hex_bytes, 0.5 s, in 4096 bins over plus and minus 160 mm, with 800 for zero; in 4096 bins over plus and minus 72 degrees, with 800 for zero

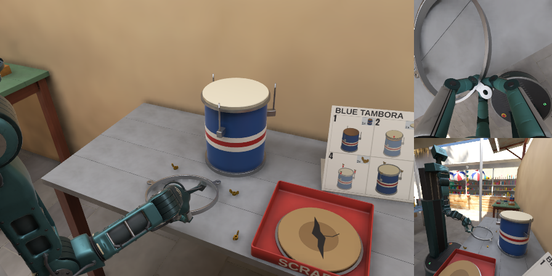R -119 777 731, 2 94 33, -6 33 -94, 0, tips 0 -11 152, 3 2 146, -4 3 145. Base. Camera 831, -2 55 83, 100 4 0

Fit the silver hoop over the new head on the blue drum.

8036CD5419077F8802CB98008197DE8078188188047F87E7800800800
